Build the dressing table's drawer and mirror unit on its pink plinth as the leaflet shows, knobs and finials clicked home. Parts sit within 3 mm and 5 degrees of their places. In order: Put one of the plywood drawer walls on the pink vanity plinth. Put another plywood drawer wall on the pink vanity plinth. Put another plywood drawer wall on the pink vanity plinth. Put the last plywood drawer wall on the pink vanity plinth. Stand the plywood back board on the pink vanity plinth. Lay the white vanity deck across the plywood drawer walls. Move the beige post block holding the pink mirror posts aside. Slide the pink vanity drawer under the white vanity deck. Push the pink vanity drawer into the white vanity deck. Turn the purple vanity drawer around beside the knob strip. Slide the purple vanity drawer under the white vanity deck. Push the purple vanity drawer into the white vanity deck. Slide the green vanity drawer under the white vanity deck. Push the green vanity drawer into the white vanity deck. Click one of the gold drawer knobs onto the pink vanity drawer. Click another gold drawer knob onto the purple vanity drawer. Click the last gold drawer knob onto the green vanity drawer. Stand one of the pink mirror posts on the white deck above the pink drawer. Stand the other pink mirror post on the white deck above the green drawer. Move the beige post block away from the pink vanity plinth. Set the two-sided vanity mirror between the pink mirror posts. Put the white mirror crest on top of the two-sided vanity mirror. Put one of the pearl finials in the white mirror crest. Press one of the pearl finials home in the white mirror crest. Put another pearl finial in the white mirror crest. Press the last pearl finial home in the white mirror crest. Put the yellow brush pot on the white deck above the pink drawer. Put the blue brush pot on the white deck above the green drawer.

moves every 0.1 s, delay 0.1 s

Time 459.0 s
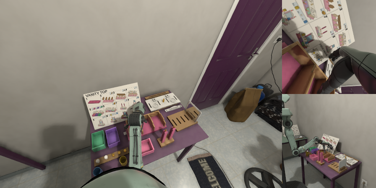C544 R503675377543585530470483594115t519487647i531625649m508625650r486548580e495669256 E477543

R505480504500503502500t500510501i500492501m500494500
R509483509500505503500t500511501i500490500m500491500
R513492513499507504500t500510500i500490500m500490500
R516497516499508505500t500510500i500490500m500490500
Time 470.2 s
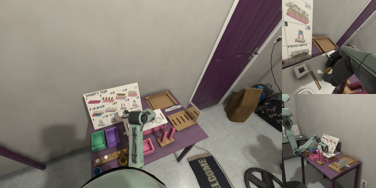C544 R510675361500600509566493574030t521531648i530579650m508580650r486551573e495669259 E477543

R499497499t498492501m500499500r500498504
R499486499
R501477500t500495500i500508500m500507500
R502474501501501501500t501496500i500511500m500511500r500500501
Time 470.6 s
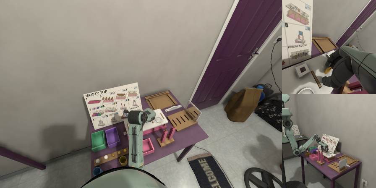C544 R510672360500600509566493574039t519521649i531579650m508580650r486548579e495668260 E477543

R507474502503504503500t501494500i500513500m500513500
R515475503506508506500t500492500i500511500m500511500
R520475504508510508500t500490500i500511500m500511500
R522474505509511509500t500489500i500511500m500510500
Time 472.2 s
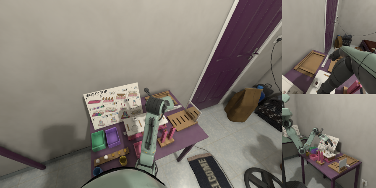C544 R531638367481587545592500540115t519487648i531623650m508625650r486548580e505662279 E477543

B487500500
B473500500
B462500500
B454500499
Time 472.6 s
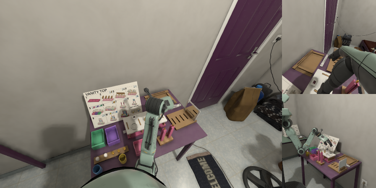C544 R531639366481588544592500540115t519487648i531623650m508625650r486548580e505662277 E477543

B450500499
B451500500
B456500500
B466500500
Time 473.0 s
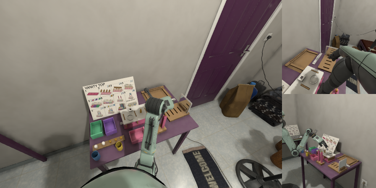C544 R531638367481587545592500540115t519487648i531623650m508625650r486548580e505662279 E477543

B478500500
hold
hold
R499501502
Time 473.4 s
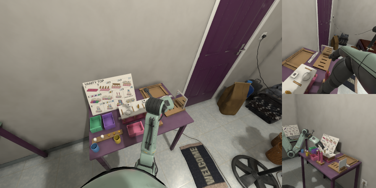C544 R531638367481587545592500540115t519487648i531623650m508625650r486548580e504662280 E477544

hold
hold
hold
hold
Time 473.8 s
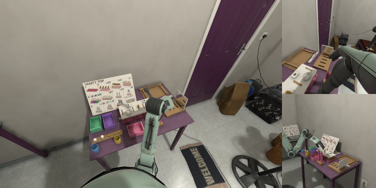C544 R531638367481587545592500540115t519487648i531623650m508625650r486548580e505662279 E477543

R500502500
R502511495
R503522490
R504533488
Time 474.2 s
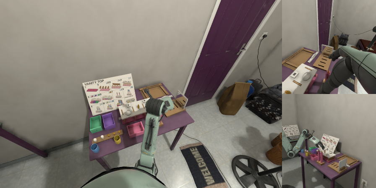C544 R532641366481587545592500540115t519487648i531623650m508625650r486548580e505663276 E477543

R503541488
R502545491
R501545494
R500543498
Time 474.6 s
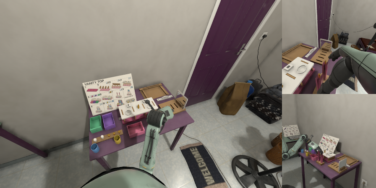C544 R533657361481587544592500540115t519487648i531623650m508625650r486548580e501668259 E477543

R498540502
R497538506
R496536508
R496531508
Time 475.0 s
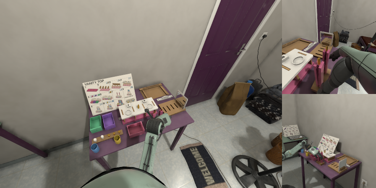C544 R533676362481587544592500540115t519487648i531623650m508625650r486548580e498670248 E477543

R496523507
R497512504
hold
hold
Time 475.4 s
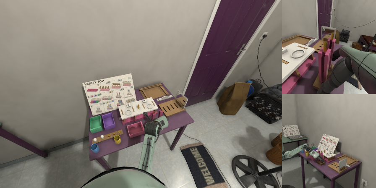C544 R531686364481587545592500540115t519487648i531623650m508625650r486548580e497670246 E477543

hold
hold
R500504502
R500510504
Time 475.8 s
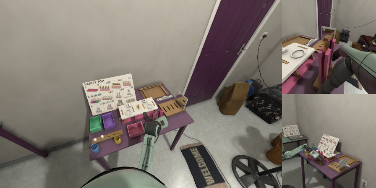C544 R531686364481587545592500540115t519487648i531623650m508625650r486548580e497670246 E477543

R499514504
R499515502
R500516501
R500514500500500501500t500501500i500499500m500498500
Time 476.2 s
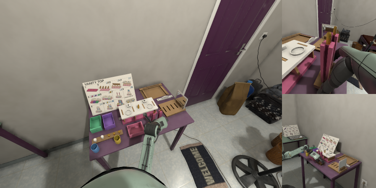C544 R531692366481587545592500540115t519487648i531623650m508625650r486548580e497670245 E477543

R500509500t500504501i500495500m500495500
Rt500507501i500493500m500492500
R500501500t500503501i500504499m500495500
Rt500503501m500495500
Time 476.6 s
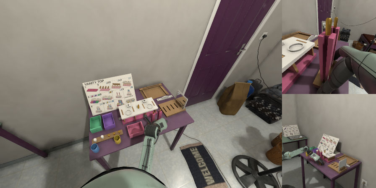C544 R531696366480587545592501540111t519489648i531618651m508620650r486548580e496670244 E477543

Rt500508502i499500500m500498500
Rt500521503i499491502m500492500r500501497
Rt500532503i499486502m500486500r500500496
Rt500534502i500485502m500482500
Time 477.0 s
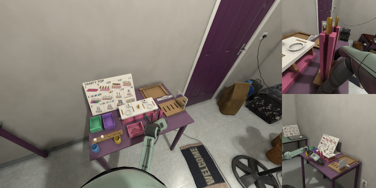C544 R531696366480587544592501540108t520492649i530620651m508618650r486549579e496670244 E477543

Rm500481500r500500497
R500500500r500500497
Rr500500497
Rr500501497
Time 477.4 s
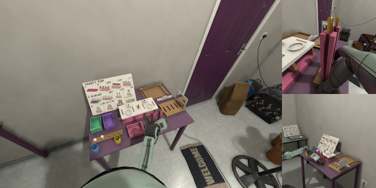C544 R531696366480587544592501540105t520495649i531619651m508618650r486549574e496670244 E477543

Rr500501497
hold
Rr500501497
R500498500
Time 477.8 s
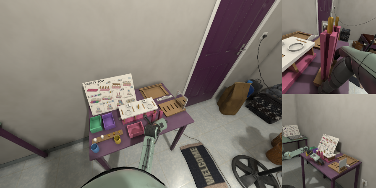C544 R531696366480587544592501540105t520495649i531619651m508618650r486550571e496670244 E477543

R500490500
R503480501t500531502r500502498
R517477505
R533480509
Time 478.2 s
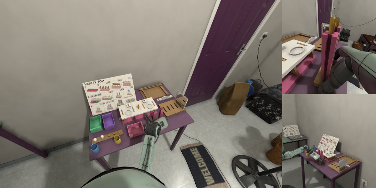C544 R532690366480587545592501540105t519495649i531619650m508619650r486552568e497670245 E477543

R544488512
R551496514
R553499514500501499500
R553500514
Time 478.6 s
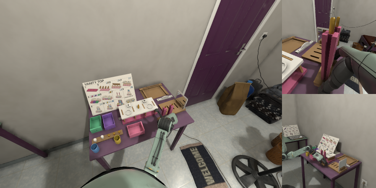C544 R552686372480587544592501540105t519495649i531619650m508619650r486552567e503669256 E477543

R551503514
R546507512
R531514507
R513519503
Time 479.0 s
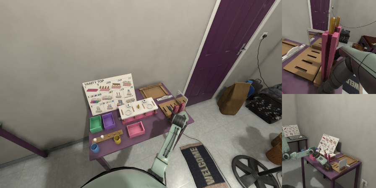C544 R573689378480587544592501540105t519495649i531619650m508619650r486552567e513665267 E477543

R503514501
hold
Rt502531502i499485503
hold
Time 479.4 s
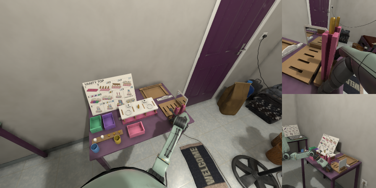C544 R575694378481587544592500539105t519495649i531619650m508619650r486552567e514665267 E477543

hold
R499500499499500499500
R500501499498500499500
R500503500
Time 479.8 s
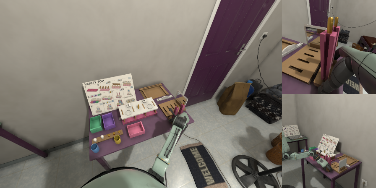C544 R575694378481588544592500539105t520495649i530619651m508619650r486552567e514665267 E477543

R500505500
hold
hold
hold
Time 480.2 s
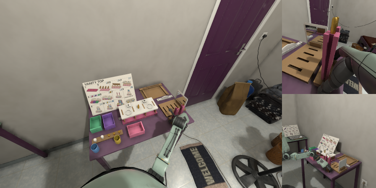C544 R575696378481588543592500539105t520495649i530619651m508618650r486552567e513665267 E477543

R500500500t500523502i500488502m499485500
Rt500508501i500496501m500495500
Rt500499500i500501500m500501500
hold
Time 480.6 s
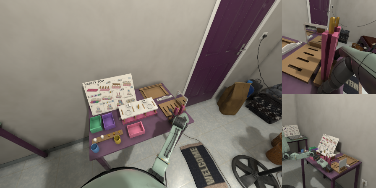C544 R575696378482588543592500539107t520493649i530620651m508619650r486552567e513665267 E477543

Ri500501500m500501500
Rt500501501m500501500
Rt500499500i500501500m500503500
Rt501497500m500504500
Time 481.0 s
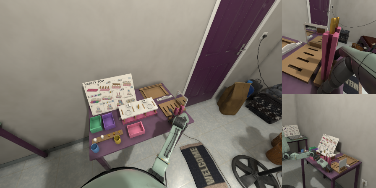C544 R575696378482588543592500539111t519491649i531622650m508621650r486552567e514665267 E477543

Rm500503500
Rm500501500
R500499500
R500490498
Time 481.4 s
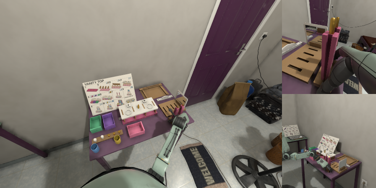C544 R575696378482588543592500539115t520489648i531622650m508624650r486552567e514665267 E477543

R501479495t500501500i500501500
R506477486t499500500i500502499m500501500r500499502
R509480476500499501500t499504500i500500499m500498500r500496513
R504485472500496501500t499507501i500496500m500494500
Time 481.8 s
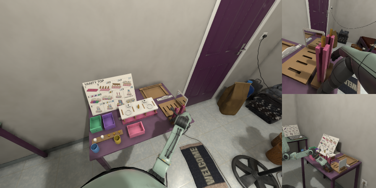C544 R577688374482588543592500539115t520489648i531622650m508624650r486551569e514665267 E477543

R496489472500492501500i500494500m500491500
R484494474500488501500t500505500i500494500m500495500
R475497477501484501500i500495500m500495500
R472499478502482502500t500503500i500498500m500498500
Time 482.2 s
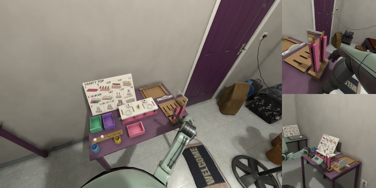C544 R573683362475588541586501552099t520498649i530615650m508616650r486548580e512667260 E477543

R471500478502482503500t500511501i500494501m500493500r500500497
R471499479501482502500t500502500i500499500m500499500r501500500
R471499481501481502500t500498499r500500501
R470499483501481503500
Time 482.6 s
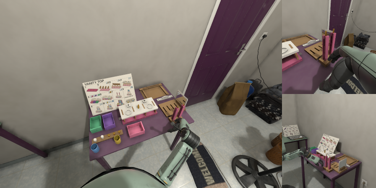C544 R560683352463586534568501573089t520503649i530611650m508612650r487548579e508669252 E477543

R469499486501482503500t500497500
R469499490501482502500
R469499493501481502500
R468500497500482503500
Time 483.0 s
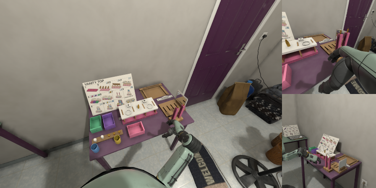C544 R546682346453585524546500589095t519499649i530613650m508613650r486548580e505669249 E477543

R467499500500482503500
R467499504501482503500
R466499508501482503500
R466499512500482503500
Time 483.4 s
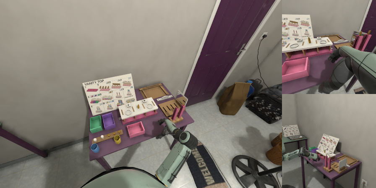C544 R531682345445583511520501598095t519499649i530613650m508613650r486548580e506669250 E477543

R465499514500481503500
R465499515500482503500
R465498516500482503500
R465498517500482503500
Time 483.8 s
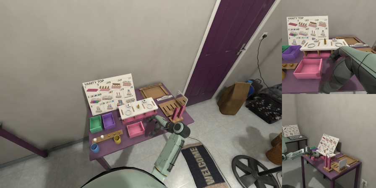C544 R515681351441581495492501600095t519499649i530613650m508613650r486548580e508668257 E477543

R467499516500484502500
R473500513500487502500
R480499509500491502500
R489499505500495501500
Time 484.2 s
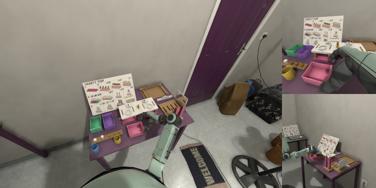C544 R503681356442579481470501595095t519499649i530613650m508613650r486548580e510666266 E477543

hold
hold
hold
R500506500501501500500
R500513500
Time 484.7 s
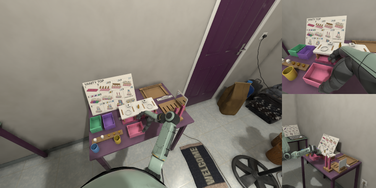C544 R501680357442579479467500594095t519499649i530613650m508613650r486548580e510665269 E477543

R500518499
R500520499
R500519500
R500515500t500501500i500498500m500498500
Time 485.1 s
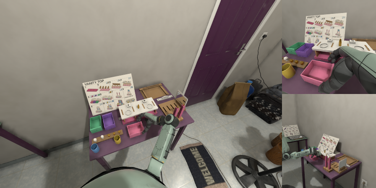C544 R501688356442579480467500595095t519499649i530613650m508613650r486548580e509666266 E477543

R500510500t500504500i500495500m500495500
Rt500507500i500492500m500491500
R500501500t500510500i500495500m500490500
Rt500509500i500495500m500495500
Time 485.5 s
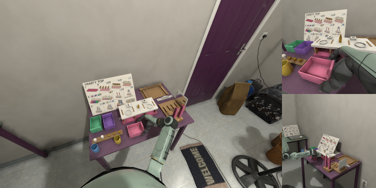C544 R501692357442579480468500595086t520503649i530607650m508608650r486548580e509666266 E477543

Rt500499500i500499500m500499500
Rt500505500i500496500m500496500r500500498
Rt500514500i500493500m500492499r500500496
Rt501520500i500491500m500490499
Rr500500496
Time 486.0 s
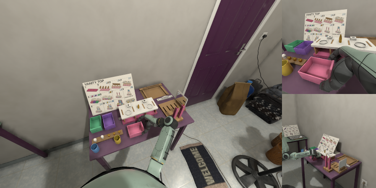C544 R501692357442579480468500595079t520506649i531604650m508604650r486548577e509666265 E477543

Rt501520499i499489500m500489499r500500497
R500498500r500500497
R500491500r500501497
R500481500r500501497
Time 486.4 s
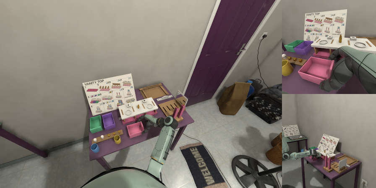C544 R501692356442579480468500595078t520507649i531603650m508603650r486548573e509666265 E477543

R500470497500504500500
R500464494500508500500r500501497
R500469491500512499500
R500478488500515499500
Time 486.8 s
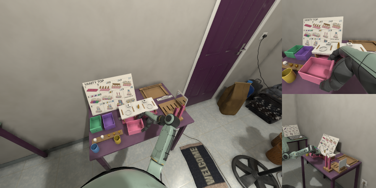C544 R501678355441580486476499597078t520507649i531603650m508603650r486550569e508666264 E477543

R499486487500516499500r500502498
R499492488499517499500
R499495488499517499500
R499497488500517499500
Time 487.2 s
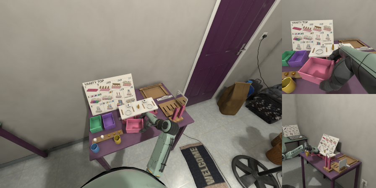C544 R501673350441581501502500600078t520507649i531603650m508603650r486552567e503669254 E477543

R498497488500517499500
R497498489499517499500
R496498491499517499500
R495498493500517498500
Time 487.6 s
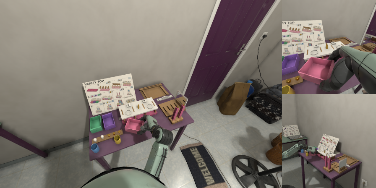C544 R500672346445582516529501596078t520507649i531603650m508603650r486552567e496670241 E477543

R494497495500517498500
R493497495499517499500
R492497496499517499500
R492498498499517499500
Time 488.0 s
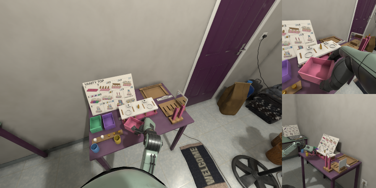C544 R498671344453584529553501585078t520507649i531603650m508603650r486552567e493670230 E477543

R491498500499517499500
R489497501499517499500
R488498502499517499500
R488499503498517499500
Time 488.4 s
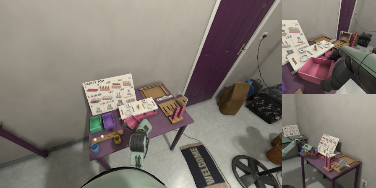C544 R494669345464585539574501567078t520507649i531603650m508603650r486552567e495669226 E477543

R489502503498517499500
R489506503499517499500
R489515503499516499500
R489525503499514499500
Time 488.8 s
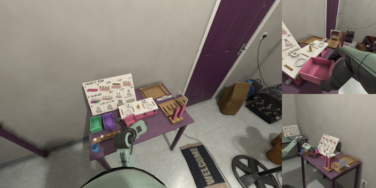C544 R489672346477586546589500545078t520507649i531603650m508603650r486552567e498670232 E477543

R493528502499509500500
R498524501
R500514500
R500504499
